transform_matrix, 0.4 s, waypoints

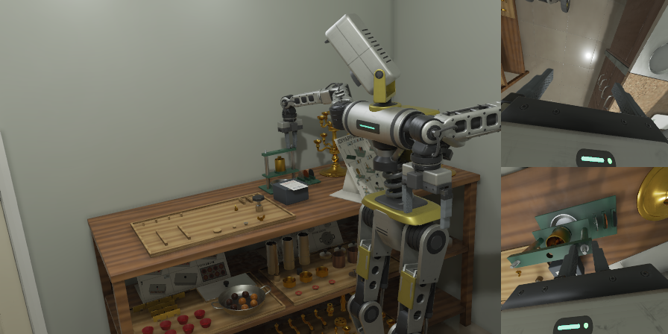R -4 -736 199, 0 0 -100, -100 -1 0, 26. L 286 442 299, 0 0 -100, 0 100 0, 110. Base. Camera 1091 1279 774, -38 -88 -28, -90 42 -9
right matrix: 0.006 -1.000 0.000 -0.004 -1.000 -0.006 0.001 -0.736 -0.001 0.000 -1.000 0.199; gripper: 0.026
left matrix: -1.000 0.001 0.000 0.286 0.001 1.000 0.001 0.442 0.000 0.001 -1.000 0.299; gripper: 0.110
base: 0.000 0.000 0.000

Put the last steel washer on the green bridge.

right matrix: 0.005 -1.000 0.000 -0.003 -1.000 -0.005 0.001 -0.734 -0.001 0.000 -1.000 0.221
